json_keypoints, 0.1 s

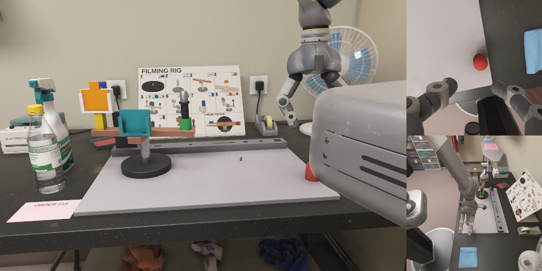R 432 -132 164, -3 -3 -100, -57 -82 4, 48, tips 0 -37 176, 30 122 159, 0 35 178, -30 125 157. Camera -33 357 330, 87 -39 -30, -42 -91 -2
{"arm": {"points": [435.5, -129.1, 283.8, 452.1, -104.3, 162.6, 412.9, -160.3, 165.1], "thumb": [0.0, -36.7, 176.1], "index": [30.3, 122.4, 159.1], "middle": [0.0, 35.0, 178.2], "ring": [-30.3, 124.5, 157.1]}}

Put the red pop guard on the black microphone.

{"arm": {"points": [425.3, -142.8, 243.3, 442.0, -118.5, 121.9, 402.4, -174.9, 124.8], "thumb": [0.0, -37.1, 176.2], "index": [30.3, 125.1, 156.5], "middle": [0.0, 35.1, 178.1], "ring": [-30.3, 124.4, 157.2]}}
